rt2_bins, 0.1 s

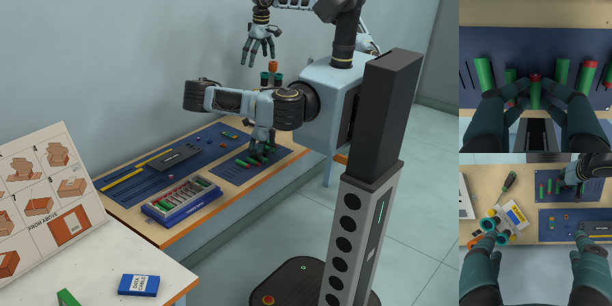R 456 -132 316, 0 0 -100, 0 100 0, 112, tips 19 -66 131, 19 66 131, -19 66 131, -19 -66 131. L 304 12 18, 0 0 -100, 1 -100 0, 14, tips 19 15 131, 19 -16 131, -19 -16 131, -19 15 132. Base. Camera -564 1216 901, 56 -66 -51, -75 -66 3

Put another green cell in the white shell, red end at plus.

0 128 128 128 128 128 128 0 128 128 128 128 128 128 128 128 128 128 128 128 128 134 140 128 128 128 255 128 126 127 128 132 126 128 132 126 128 124 126 128 128 128
